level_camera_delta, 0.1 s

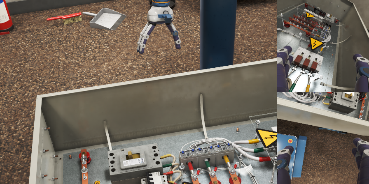R -1 820 1277, -10 95 -29, -92 -20 -34, 126, tips 0 -74 146, 12 72 147, -12 72 147. L 491 887 1057, -84 52 -14, -34 -31 89, 126, tips 0 75 145, 12 -74 147, -12 -74 147. Camera 1668, -6 62 78, 100 9 0

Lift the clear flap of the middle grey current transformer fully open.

R504498483498496500481t500511500i500488500m500488500 L500500500
